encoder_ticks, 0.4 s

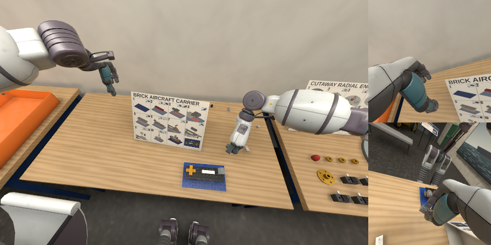R joints 88 54 -98 110 -70 79 76, 459 -207 120, -1 0 -100, -89 45 1, 9, tips 22 44 153, 30 74 155, 6 74 154. L joints 121 79 -108 129 55 -75 76, 588 386 350, 0 0 -100, -93 -36 0, 69, tips 21 -13 153, 30 -103 155, 6 -102 154. Torso joints 529. Base. Camera 149 9 734, 58 7 -81, 12 -99 0
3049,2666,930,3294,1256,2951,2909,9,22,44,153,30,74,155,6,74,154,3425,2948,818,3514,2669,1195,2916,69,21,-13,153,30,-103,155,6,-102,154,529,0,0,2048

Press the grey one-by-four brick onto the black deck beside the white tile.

3047,2608,899,3399,1210,2946,2958,0,25,72,142,29,54,147,6,65,151,3425,2948,818,3514,2669,1195,2916,68,21,-14,153,30,-103,155,6,-102,154,529,0,0,2048
